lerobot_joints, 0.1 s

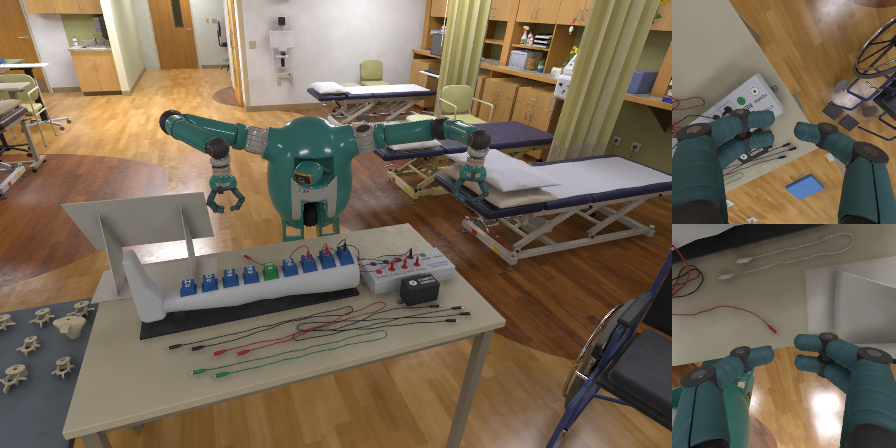R joints 115 98 -97 120 -71 83 -48, 370 -342 259, -1 1 -100, 0 -100 -1, 19, tips 0 -18 130, 12 18 131, -12 18 130. L joints 90 91 -70 74 -78 97 67, 466 526 288, 0 0 -100, 47 88 0, 18, tips 0 18 129, 12 -17 131, -12 -17 131. Torso joints 473. Base. Camera 1658 -180 912, -86 16 -49, 17 99 2
{"right_j1.pos": 114.9, "right_j2.pos": 97.9, "right_j3.pos": -97.5, "right_j4.pos": 120.2, "right_j5.pos": -71.2, "right_j6.pos": 83.1, "right_j7.pos": -47.8, "right_grip.pos": 15, "right_thumb_x.pos": 0.0, "right_thumb_y.pos": -18.3, "right_thumb_z.pos": 129.7, "right_index_x.pos": 11.5, "right_index_y.pos": 17.6, "right_index_z.pos": 131.2, "right_middle_x.pos": -11.5, "right_middle_y.pos": 17.7, "right_middle_z.pos": 130.4, "left_j1.pos": 89.6, "left_j2.pos": 91.1, "left_j3.pos": -70.2, "left_j4.pos": 74.5, "left_j5.pos": -78.5, "left_j6.pos": 97.3, "left_j7.pos": 67.0, "left_grip.pos": 14, "left_thumb_x.pos": 0.0, "left_thumb_y.pos": 18.4, "left_thumb_z.pos": 129.3, "left_index_x.pos": 11.5, "left_index_y.pos": -16.9, "left_index_z.pos": 130.6, "left_middle_x.pos": -11.5, "left_middle_y.pos": -16.9, "left_middle_z.pos": 130.6, "t1.pos": 473.1, "forward.pos": 0.0, "left.pos": 0.0, "turn_left.pos": 0.0}

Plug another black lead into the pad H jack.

{"right_j1.pos": 114.9, "right_j2.pos": 98.0, "right_j3.pos": -97.5, "right_j4.pos": 120.1, "right_j5.pos": -71.1, "right_j6.pos": 83.1, "right_j7.pos": -48.0, "right_grip.pos": 15, "right_thumb_x.pos": 0.0, "right_thumb_y.pos": -19.0, "right_thumb_z.pos": 129.7, "right_index_x.pos": 11.5, "right_index_y.pos": 17.9, "right_index_z.pos": 130.7, "right_middle_x.pos": -11.5, "right_middle_y.pos": 17.6, "right_middle_z.pos": 130.5, "left_j1.pos": 89.6, "left_j2.pos": 91.2, "left_j3.pos": -70.2, "left_j4.pos": 74.5, "left_j5.pos": -78.5, "left_j6.pos": 97.3, "left_j7.pos": 67.1, "left_grip.pos": 15, "left_thumb_x.pos": 0.0, "left_thumb_y.pos": 18.2, "left_thumb_z.pos": 129.3, "left_index_x.pos": 11.5, "left_index_y.pos": -16.6, "left_index_z.pos": 130.6, "left_middle_x.pos": -11.5, "left_middle_y.pos": -16.6, "left_middle_z.pos": 130.6, "t1.pos": 473.0, "forward.pos": 2.7, "left.pos": -3.5, "turn_left.pos": -0.4}
